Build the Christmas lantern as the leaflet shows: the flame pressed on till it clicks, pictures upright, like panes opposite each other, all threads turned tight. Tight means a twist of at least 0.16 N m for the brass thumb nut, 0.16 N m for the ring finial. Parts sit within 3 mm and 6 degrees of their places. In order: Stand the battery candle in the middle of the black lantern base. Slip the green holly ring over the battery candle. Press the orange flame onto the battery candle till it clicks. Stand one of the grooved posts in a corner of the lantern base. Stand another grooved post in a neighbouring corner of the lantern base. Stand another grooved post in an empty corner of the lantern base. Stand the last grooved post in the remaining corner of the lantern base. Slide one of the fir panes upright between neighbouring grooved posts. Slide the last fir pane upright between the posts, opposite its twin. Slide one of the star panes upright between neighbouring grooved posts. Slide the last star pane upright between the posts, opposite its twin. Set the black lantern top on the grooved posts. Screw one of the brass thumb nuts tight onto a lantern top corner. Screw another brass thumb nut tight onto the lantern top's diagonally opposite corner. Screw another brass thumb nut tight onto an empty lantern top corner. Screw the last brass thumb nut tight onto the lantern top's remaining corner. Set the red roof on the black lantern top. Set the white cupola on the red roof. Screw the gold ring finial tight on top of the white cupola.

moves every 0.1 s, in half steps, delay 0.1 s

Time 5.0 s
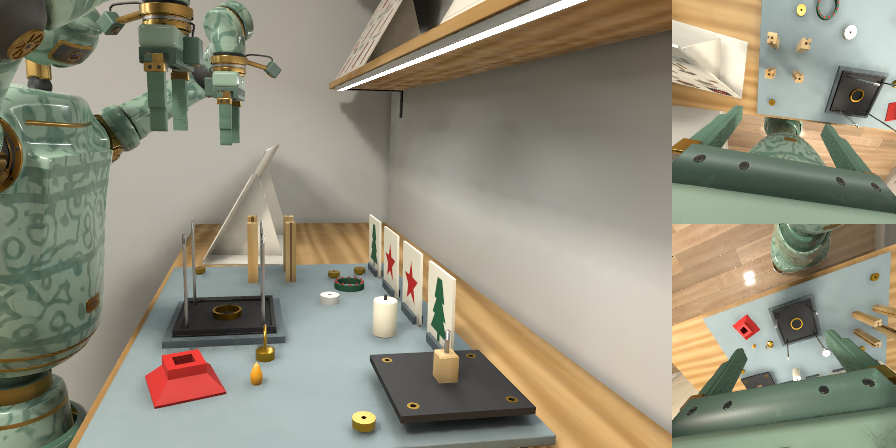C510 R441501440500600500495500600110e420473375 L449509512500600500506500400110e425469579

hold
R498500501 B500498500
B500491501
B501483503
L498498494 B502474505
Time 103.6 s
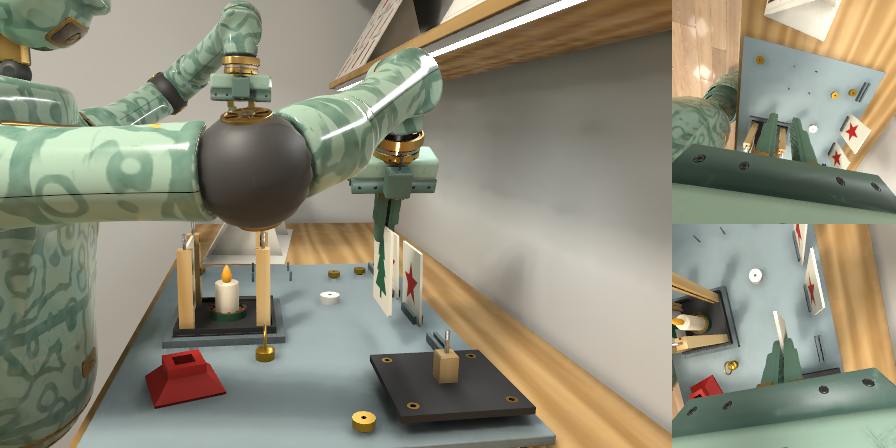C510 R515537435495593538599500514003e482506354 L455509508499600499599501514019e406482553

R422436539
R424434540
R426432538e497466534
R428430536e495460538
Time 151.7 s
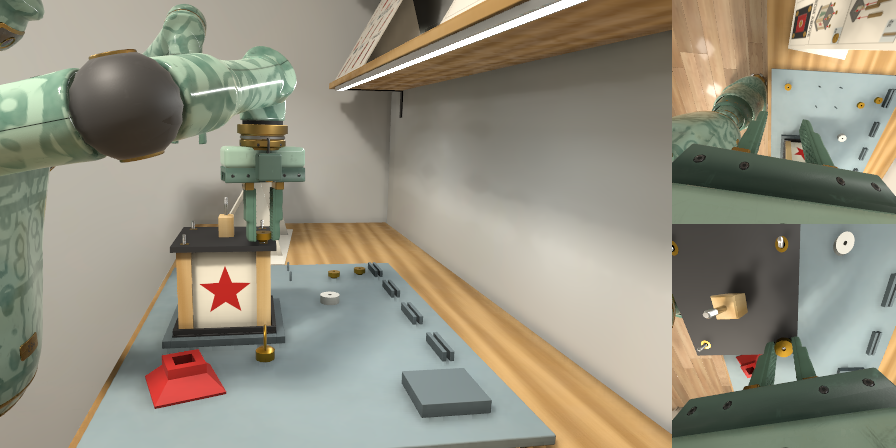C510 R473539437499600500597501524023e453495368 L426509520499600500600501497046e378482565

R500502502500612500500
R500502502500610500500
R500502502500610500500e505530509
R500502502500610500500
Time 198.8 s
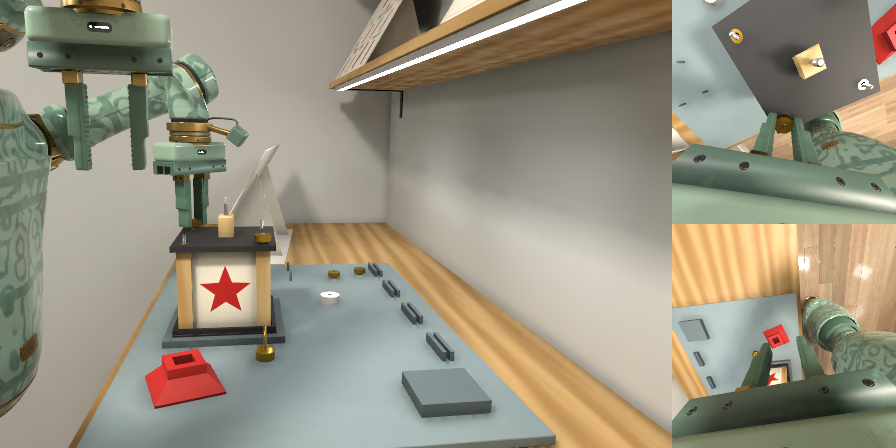C510 R448509371500600499403500474035e418485313 L443539460500600500450500413031e422479530

L500500502500408500500
L500500502500392500500
L498500500500390500500
L498500500500390500500
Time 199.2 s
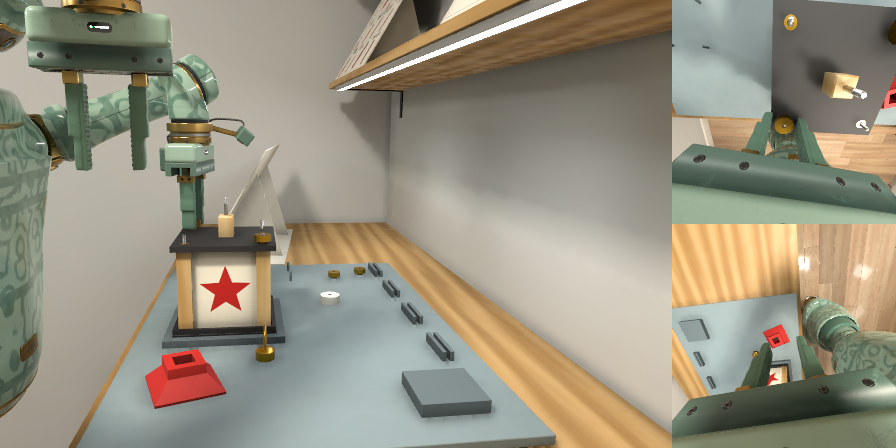C510 R448509371500600499403500474035e418485313 L443540461500600500508500400033e422480530

L500500500498390500500
L500498502498388500500
L498498502500390500500
L498500500500390500500
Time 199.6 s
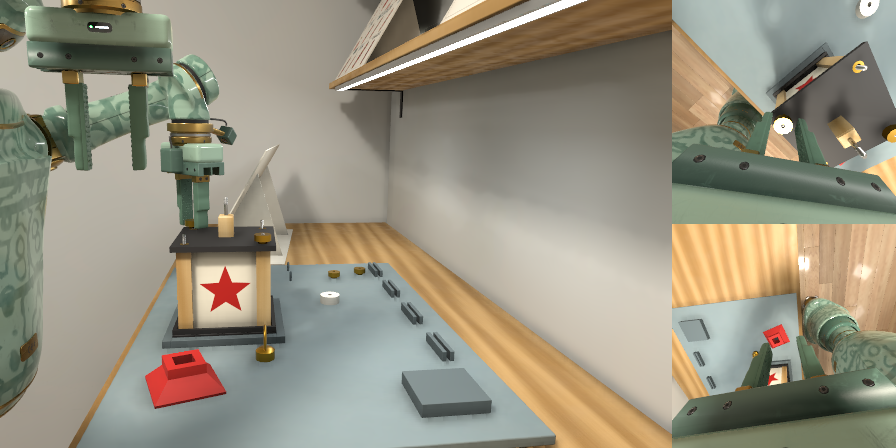C510 R448509371500600499403500474035e418485313 L443540461500600500579500439033e423482530

L498500500500390500500
L498500502500390500500
L498500502500388500500
L500498500500388498500
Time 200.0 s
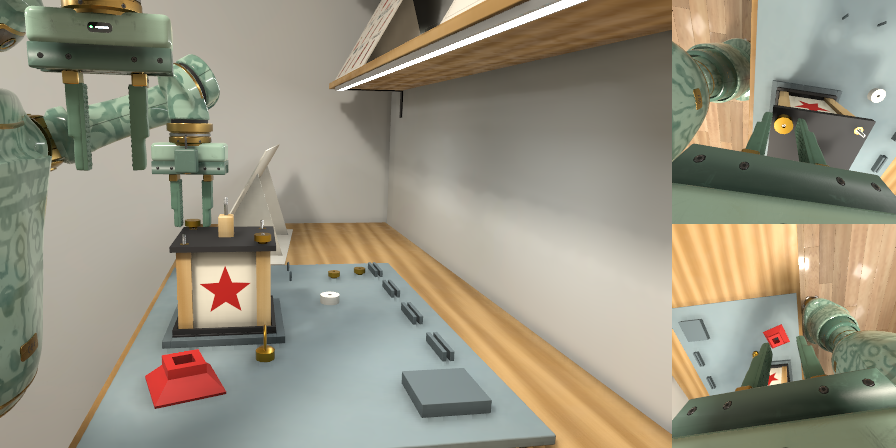C510 R448509371500600499403500474035e418485313 L442540461500600500599500517033e424485531

L500498498498390498500
L498500500498390500500e508526499
L498500500500390500500
L498500500500390500500
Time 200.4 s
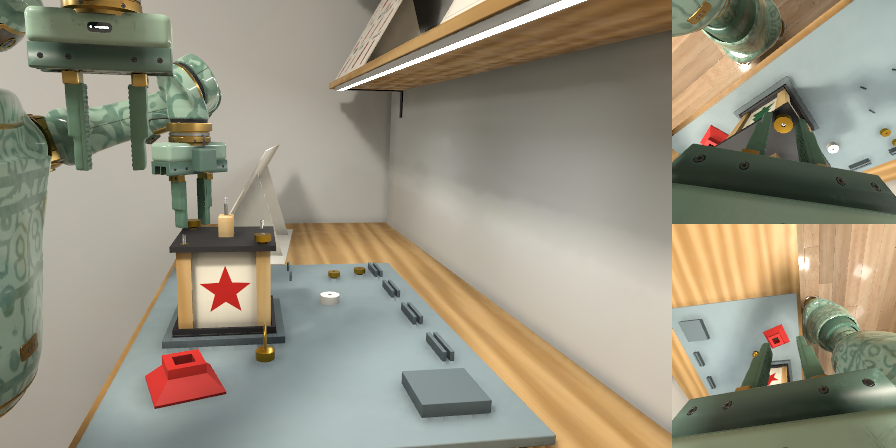C510 R448509371500600499403500474035e418485313 L442539461500600500553500585033e425489531

L498500500500390500500
L498498500500390500500
L498500500498390500500
L500500500498390500500
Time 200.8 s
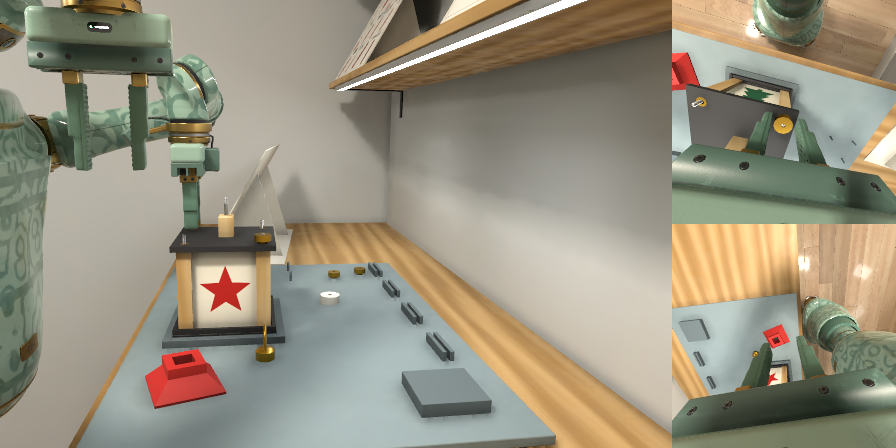C510 R448509371500600499403500474035e418485313 L442539461500600501473500596033e427493530

L500500500500390500500
L498500498500390500500
L498500498500390500500
L498500500500390502500
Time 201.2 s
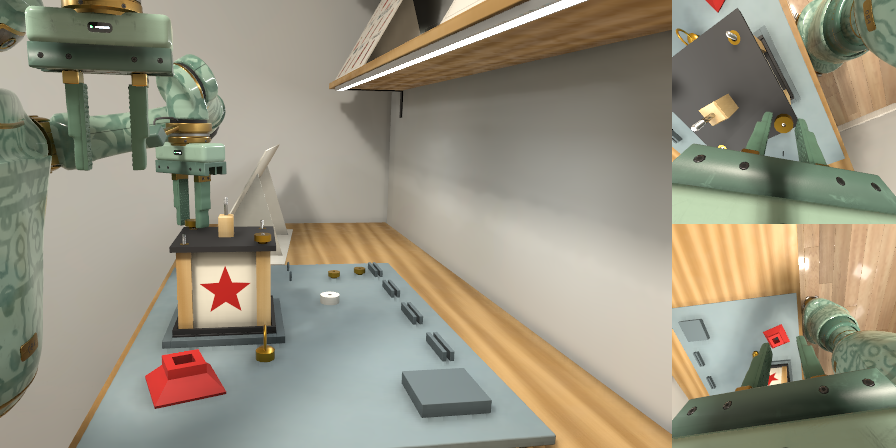C510 R448509371500600499403500474035e418485313 L442540460500600500416500554033e428497530

L500498500498396500500
L500498500500434500500
L498500500500480500467
L498500500500508500500
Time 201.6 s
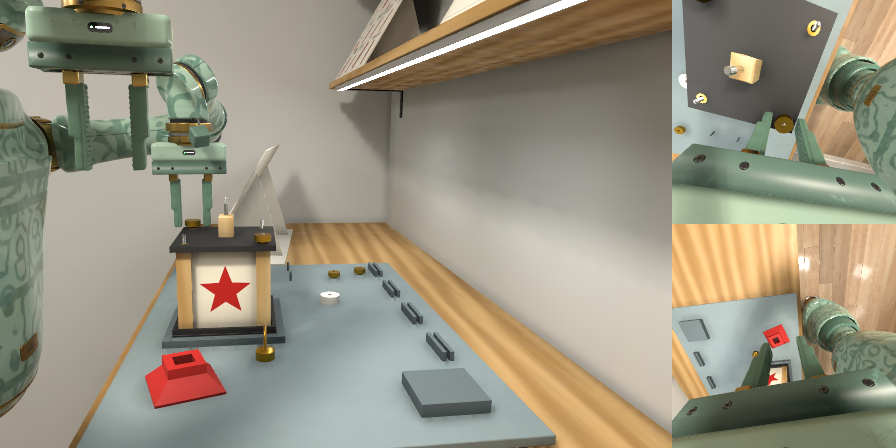C510 R448509371500600499403500474035e418485313 L442539460500600500403500477033e429501529

L498500500500526500500
L498500500500560500500e497492504
L498500502500592500500
L498500502500608500500
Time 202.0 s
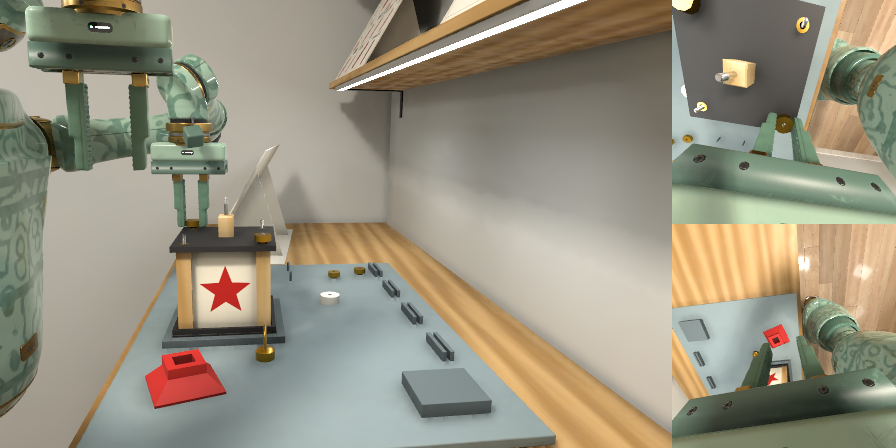C510 R448509371500600499403500474035e418485313 L442539460500600500400500499022e429500529

L498500502502610500500
L498500502502612498500
L498500502502610498500
L498500502502610500500
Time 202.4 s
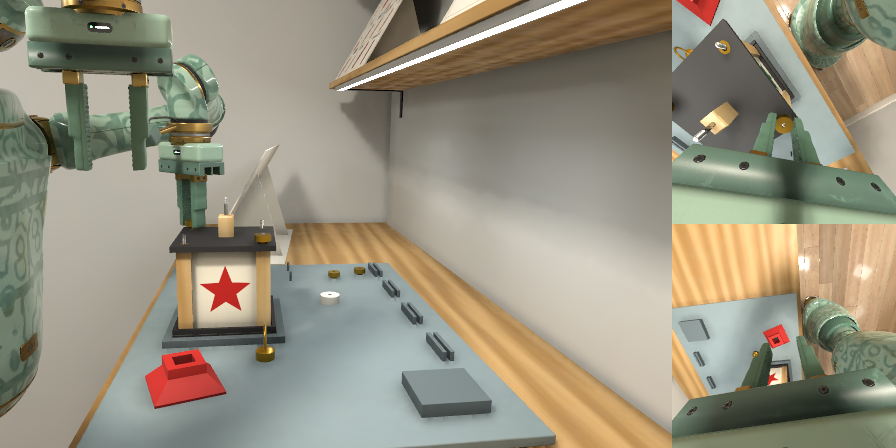C510 R448509371500600499403500474035e418485313 L442540460500600500431500573022e427495530

L500500502502610500500
L500500502502610498500
L500500502502610498500
L500500502502610500500e495488503
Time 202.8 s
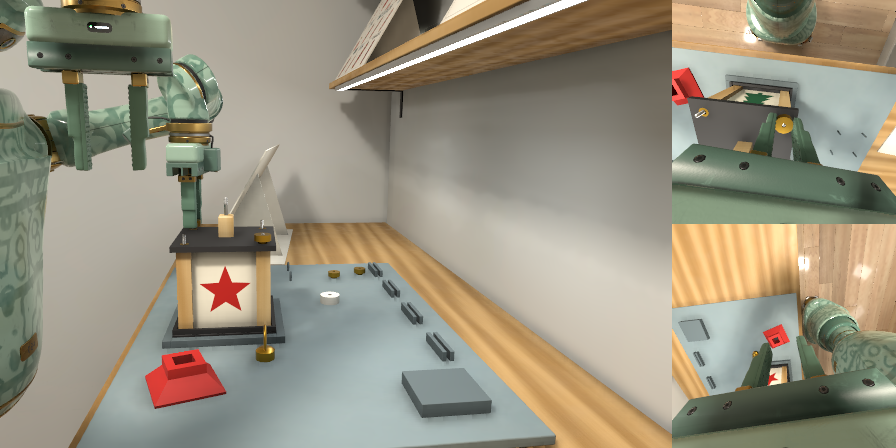C510 R448509371500600499403500474035e418485313 L442540460500600500507500600022e426490531

L500500502502610500500
L500500502502610498500
L500500502500610498500
L500500502502610498500
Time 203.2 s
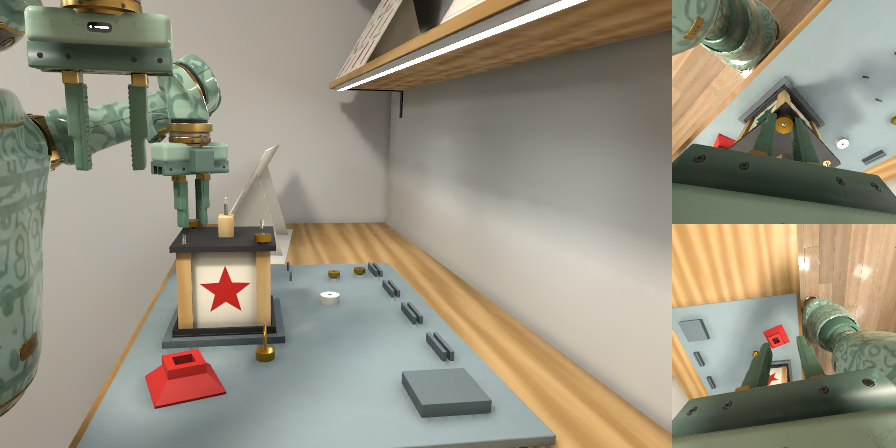C510 R448509371500600499403500474035e418485313 L442540460500600500579500562022e425487531

L500500502502612498500
L500500500500612498500
L500500500500610498500
L500500500500610498500
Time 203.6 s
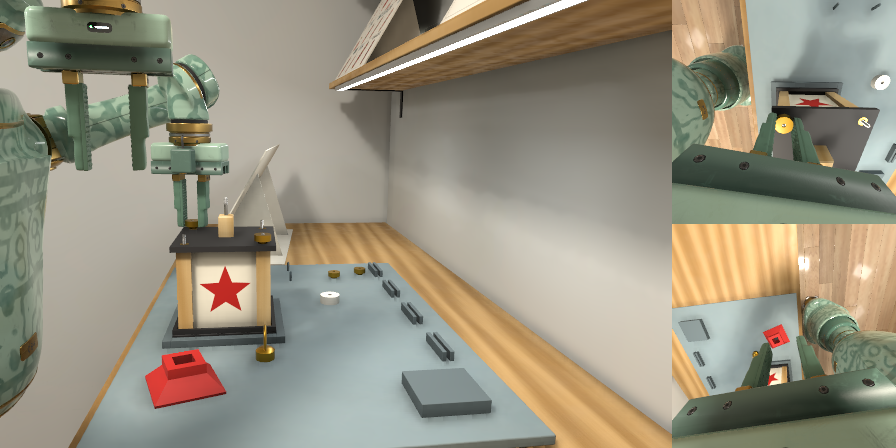C510 R448509371500600499403500474035e418485313 L442540460500600500599500483022e424484530

L500500500500612498500
L500500500500612498500
L500500500500610498500
L500500500502610498500
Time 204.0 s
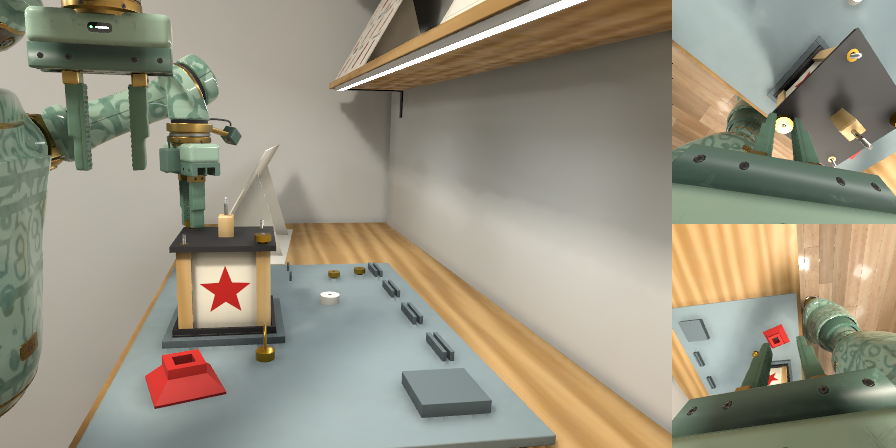C510 R448509371500600499403500474035e418485313 L442540460500600500554500416022e423481530

L500500500502610498500
L500500500502610500500
L500500500502602500500
L500500500500564500500
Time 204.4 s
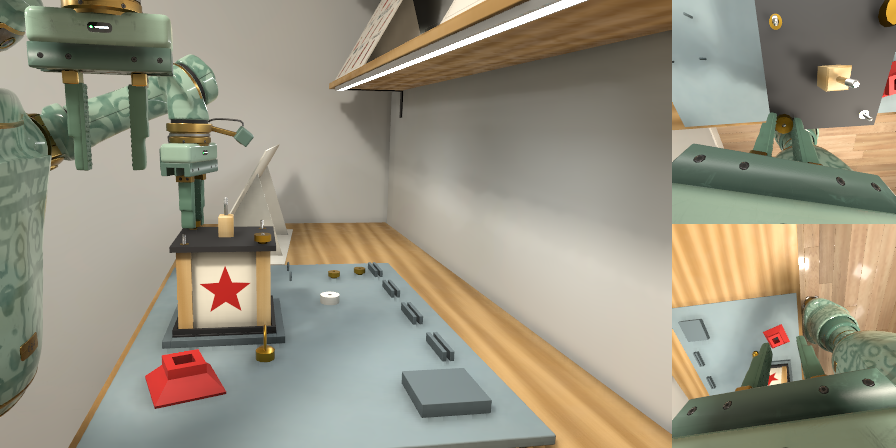C510 R448509371500600499403500474035e418485313 L442540460500600500474500403022e422479530

L500500500500524498500
hold
hold
L500500500500490500511
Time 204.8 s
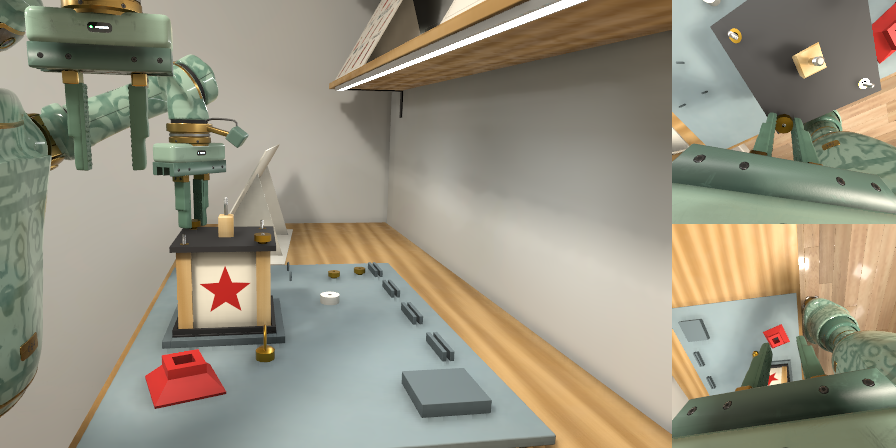C510 R448509371500600499403500474035e418485313 L442540460500600500447500415022e422478530

L500500500500474500500
L500500500500440500500
L498500500500406500500
L498500500500392500500
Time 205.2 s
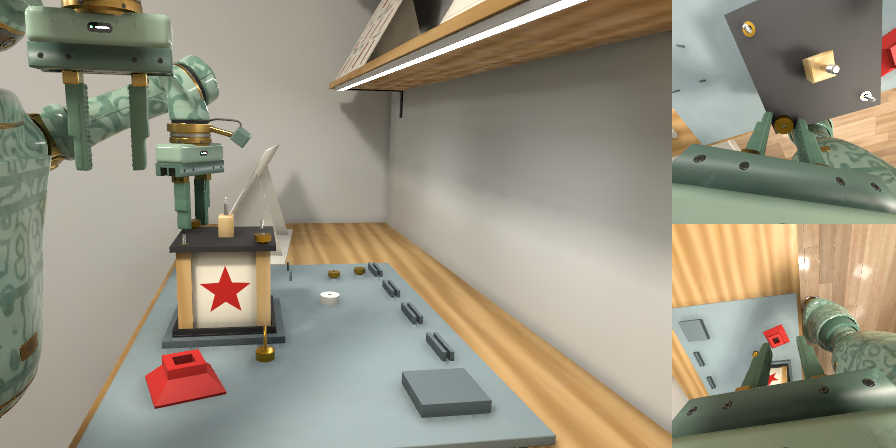C510 R448509371500600499403500474035e418485313 L443540460500600500460500408033e422479530

L500500502500390500500
L500498502500390500500
L498498500500390500500
L498500500500390500500
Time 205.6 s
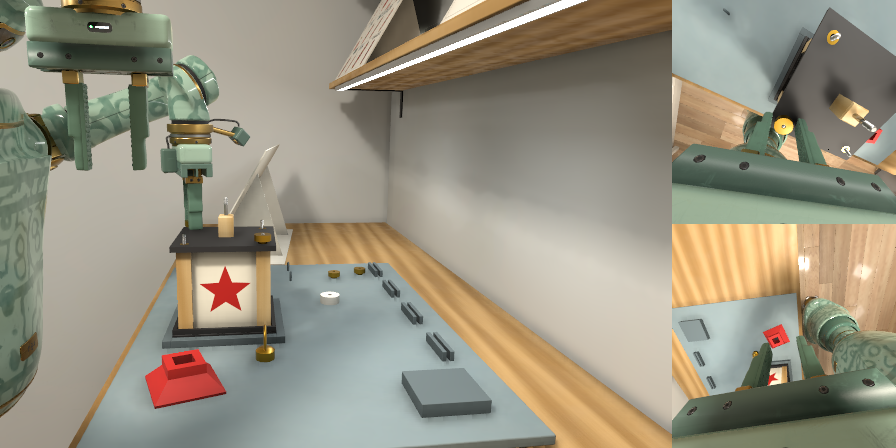C510 R448509371500600499403500474035e418485313 L443540461500600500539500408033e423480530

L500500500498390498500e505518505
L500500502498388498500
L498500502500390500500
L498498500500390500500
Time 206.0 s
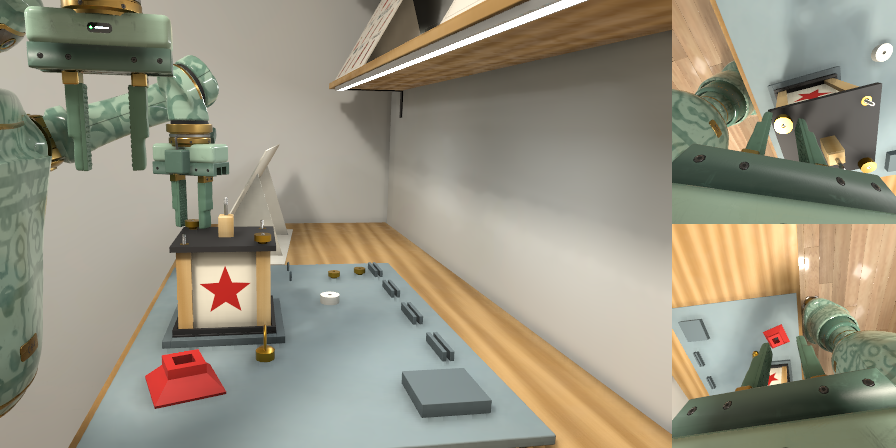C510 R448509371500600499403500474035e418485313 L443540460500600500594500466033e424484530

L498500500498390500500
L498500500498390500500
L498498500500390500500
L498500500500390500500
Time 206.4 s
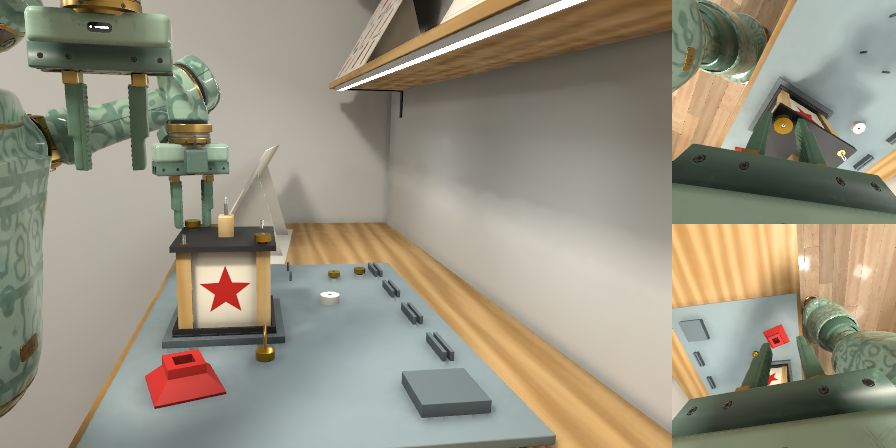C510 R448509371500600499403500474035e418485313 L442540461500600500583500556033e425486531

L498500500498388500500
L498500502500388500500
L500498500500390500500e508524497
L500500498500390500500
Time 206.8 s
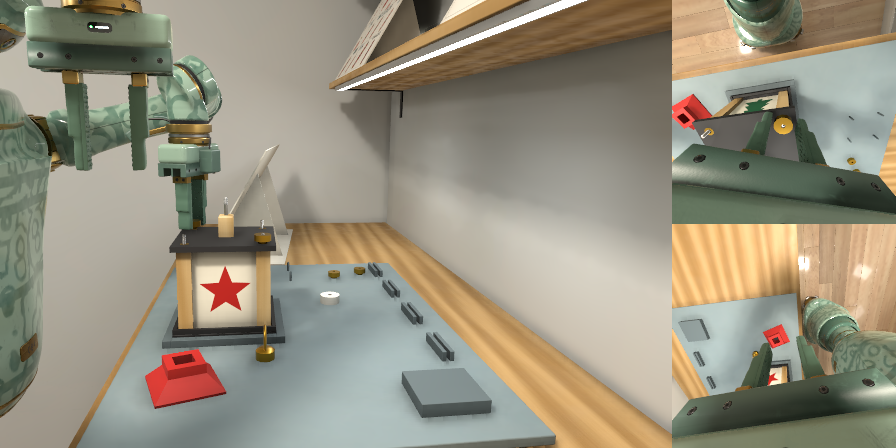C510 R448509371500600499403500474035e418485313 L442540461500600500514500599033e426490531

L498500500500390500500
L498498500500390500500
L498500500498390500500
L500500500498390500500
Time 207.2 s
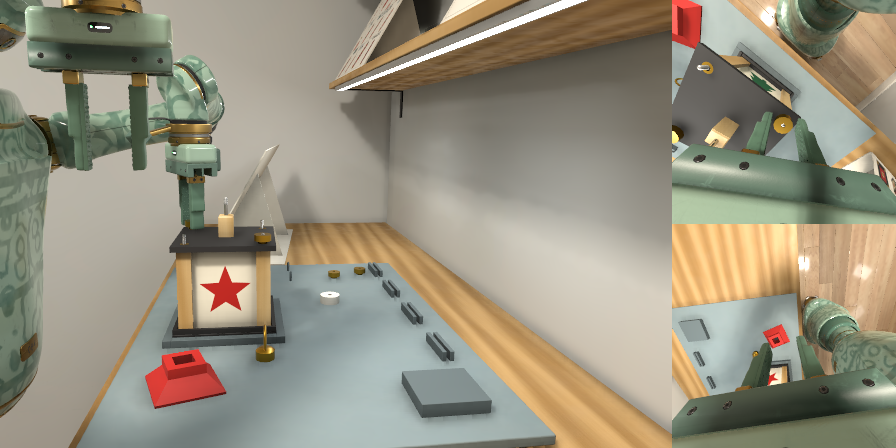C510 R448509371500600499403500474035e418485313 L442540460500600500436500577033e427495530

L500500500500390500500
L498500498500390500500
L498500498500398500500
L500500500500436500500
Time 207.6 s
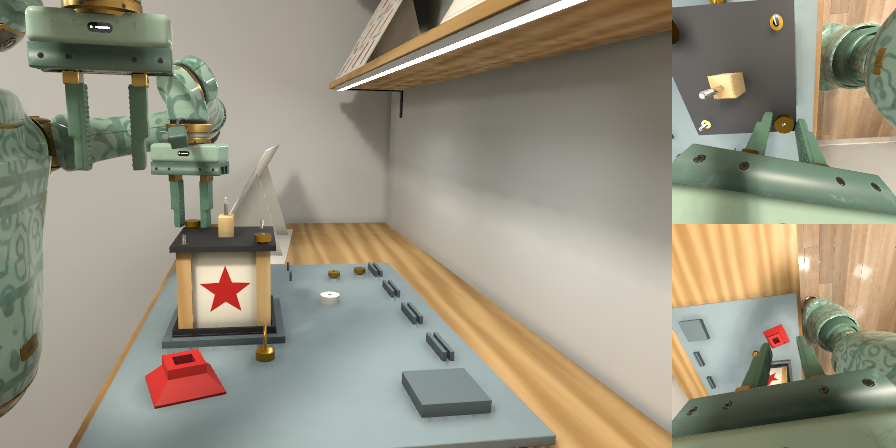C510 R448509371500600499403500474035e418485313 L442540460501600500400501505033e429500530

L500498500500480500467
L498498500500508500500
L498500500500524500500
L498500502500560500500
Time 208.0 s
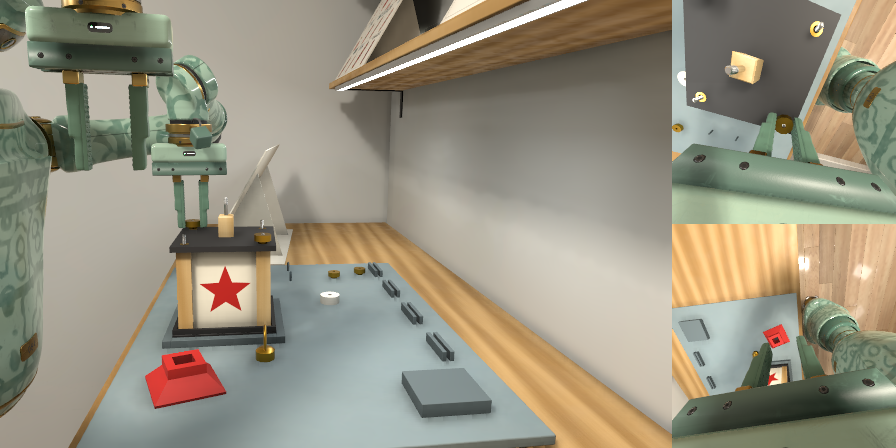C510 R448509371500600499403500474035e418485313 L442540460501600500402501479022e429501529

L498500502500594500500
L498500502502608500500
L498500502502610500500
L498500502502612500500
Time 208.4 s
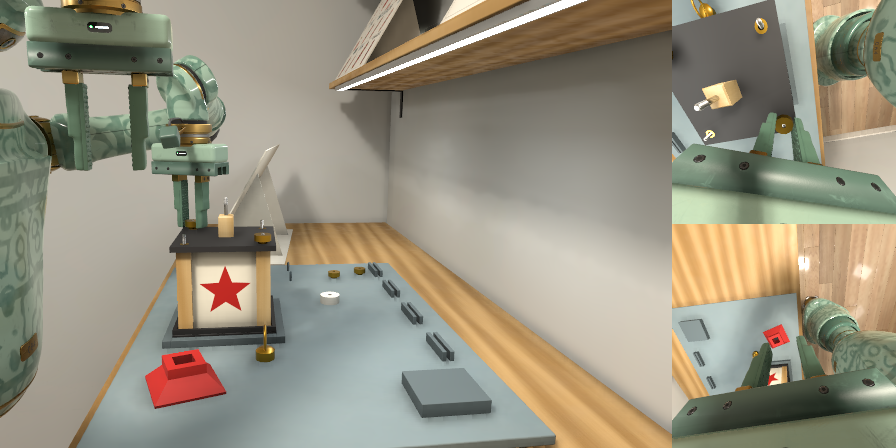C510 R448509371500600499403500474035e418485313 L442540460500600500408500538022e428497530

L500500502502610500500e496482499
L500500502502610500500
L500500502502610498500
L500500502502612498500
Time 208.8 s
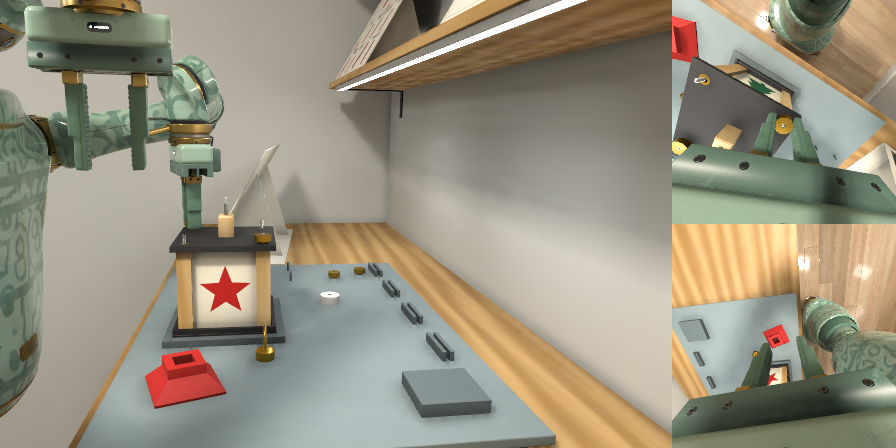C510 R448509371500600499403500474035e418485313 L442540460500600500466500594022e427493531

L500500502502610500500
L500500502502610500500
L500500502500610498500
L500500502500610498500
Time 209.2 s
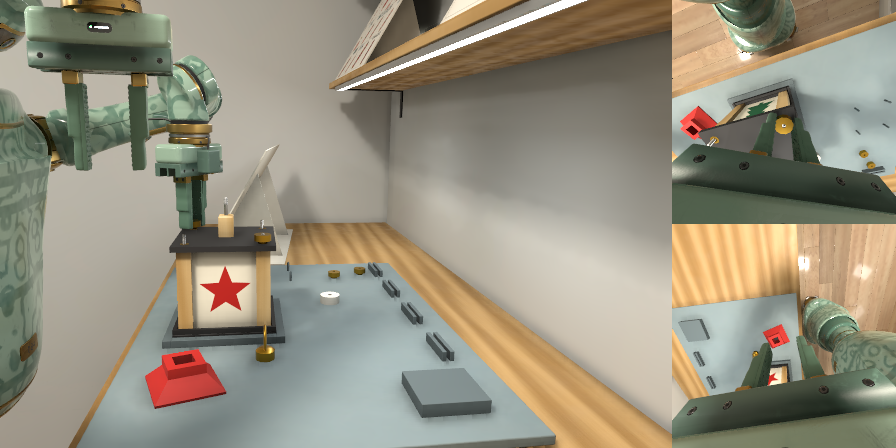C510 R448509371500600499403500474035e418485313 L442540460500600500547500588022e425488531

L500500502502610498500
L500500500502612498500
L500500500502610498500
L500500500500610498500
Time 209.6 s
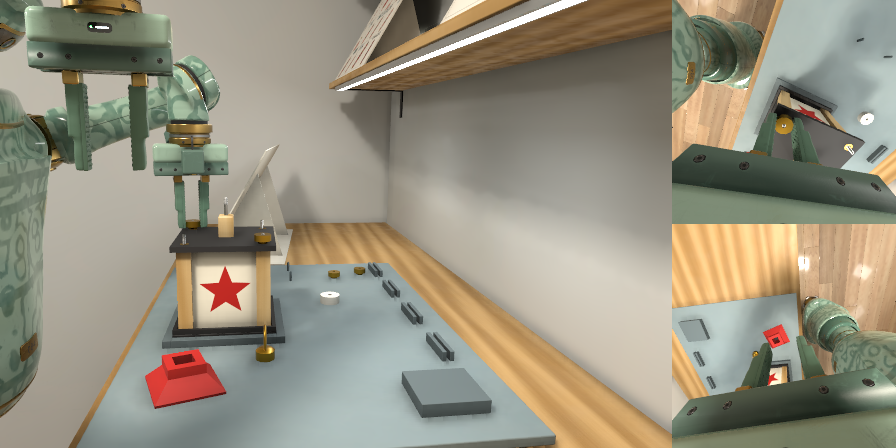C510 R448509371500600499403500474035e418485313 L442540461500600500597500524022e424485531

L500500500500610500500
L500500500500610498500
L500500500500610498500
L500500500500612500500
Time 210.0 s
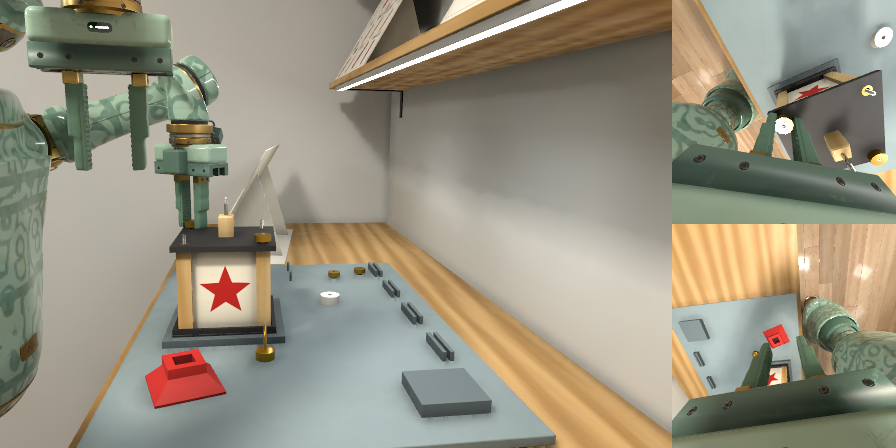C510 R448509371500600499403500474035e418485313 L442540461500600500584500445022e423482530

L500500500502612500500
L500500500502610498500
L500500500500610498500
L498500500502610500500
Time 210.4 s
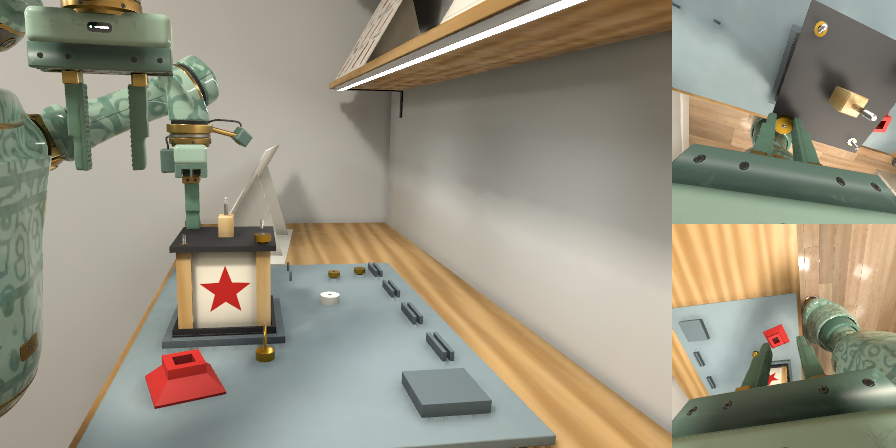C510 R448509371500600499403500474035e418485313 L442540460500600500516500401022e422480530

L498500500502602500500
L498500500500566498500
hold
hold
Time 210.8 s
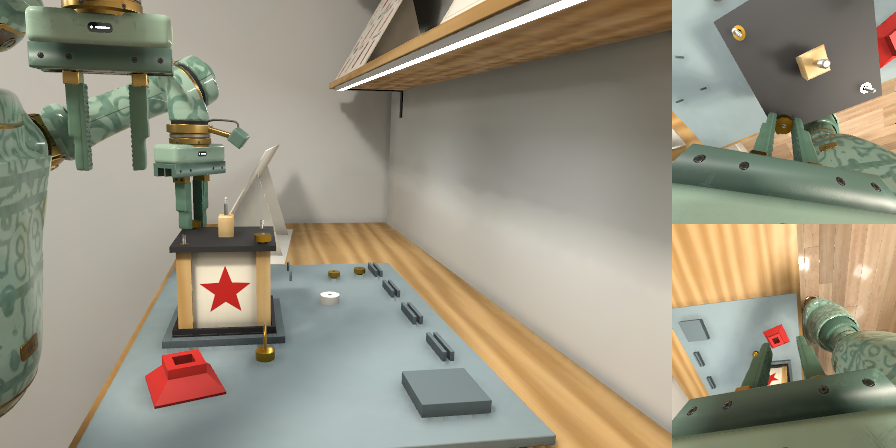C510 R448509371500600499403500474035e418485313 L442540460500600500449500414022e422478530

hold
L500500500502490500511
L500500500500474500500
L500500500500440500500
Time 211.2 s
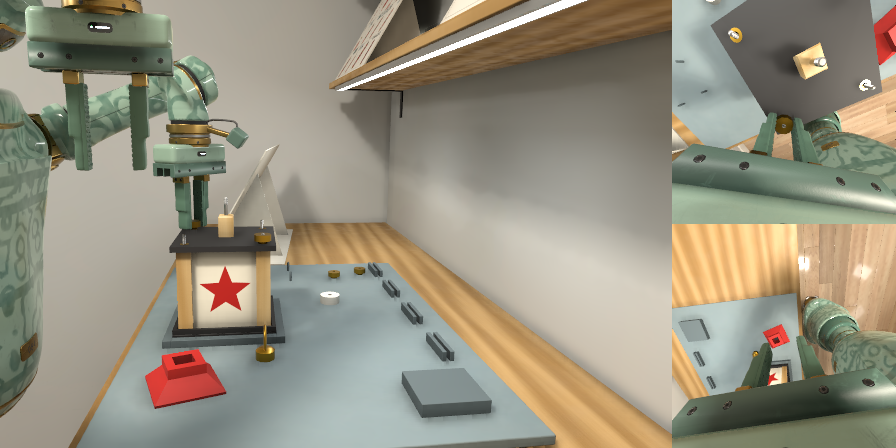C510 R448509371500600499403500474035e418485313 L442540460500600500450500413024e422478529

L500500502500408500500
L500498500500394500500
L498498500500390500500
L498500500500388500500
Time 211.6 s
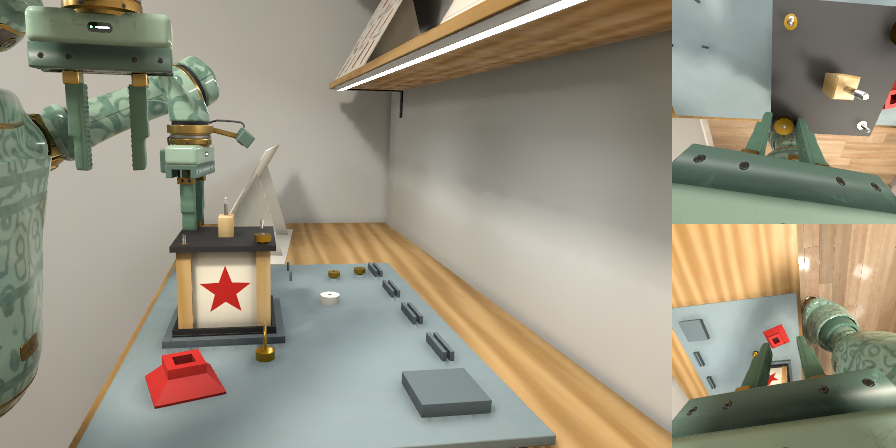C510 R448509371500600499403500474035e418485313 L443540460500600500508500400033e422479530

L500500502498388498500
L500500502498390498500e506518503
L498498502500390500500
L498498500500390502500
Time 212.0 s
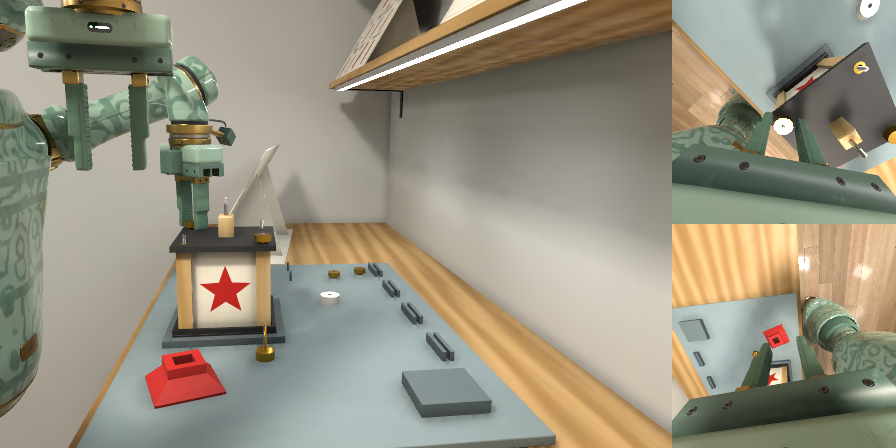C510 R448509371500600499403500474035e418485313 L443540461501600500579500439033e423482530

L498500500498390500500
L498500500498390498500
L498500502500390500500
L500500500500390500500
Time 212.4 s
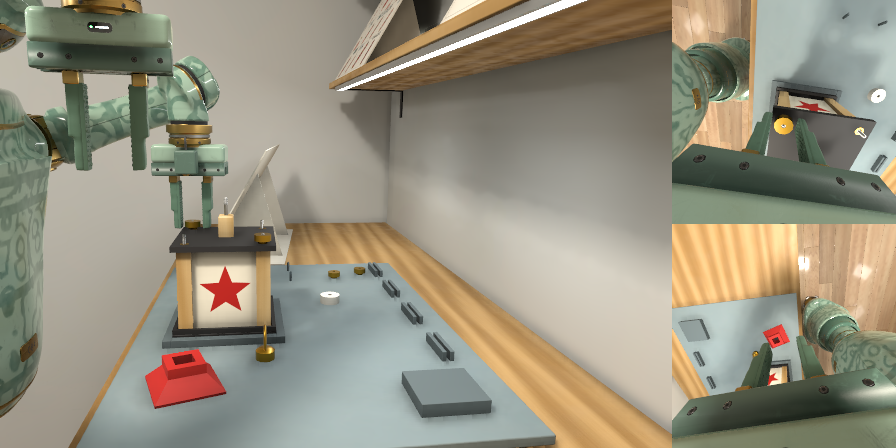C510 R448509371500600499403500474035e418485313 L442540461500600500598500517033e424485531

L498498500500390500500
L498500500498390500500
L498500500498390500500
L498500500500390500500
